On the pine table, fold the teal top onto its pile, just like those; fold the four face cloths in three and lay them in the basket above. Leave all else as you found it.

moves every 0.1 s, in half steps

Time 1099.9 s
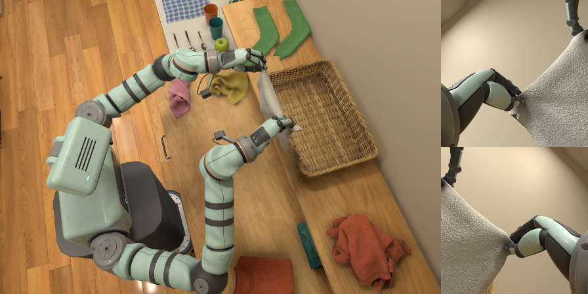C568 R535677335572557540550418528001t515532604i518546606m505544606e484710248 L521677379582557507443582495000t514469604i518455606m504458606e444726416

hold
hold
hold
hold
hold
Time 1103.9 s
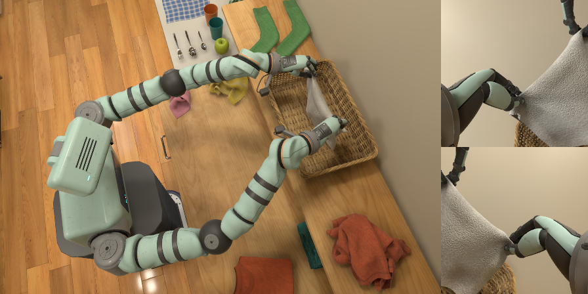C568 R575701345561572533563430534001t515531604i517546606m505544606e487716272 L562701389569572505428570494000t514469604i518455606m504458606e452723399

R493496497
L494498499
hold
R496498500
L495496497
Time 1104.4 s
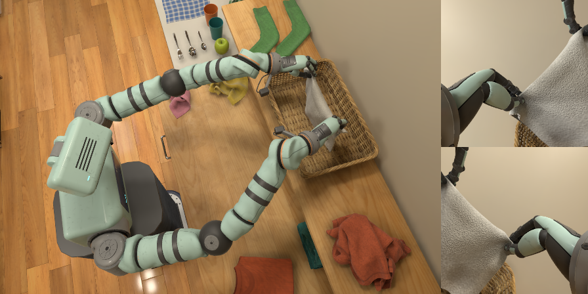C568 R574701345561572533563430534001t515531604i517546606m505544606e487716272 L562701389569572505428570494000t514469604i518455606m504458606e452723399

hold
hold
hold
L496498500
hold
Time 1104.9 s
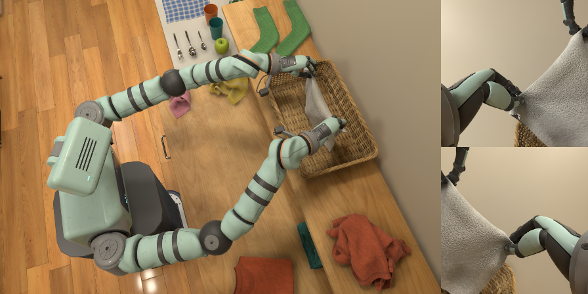C568 R574701345561572533563430534001t515531604i517546606m505544606e487716272 L562701389569572505428570494000t514469604i518455606m504458606e452723399

hold
hold
hold
hold
R490502498497500503500 L490502498501500503500
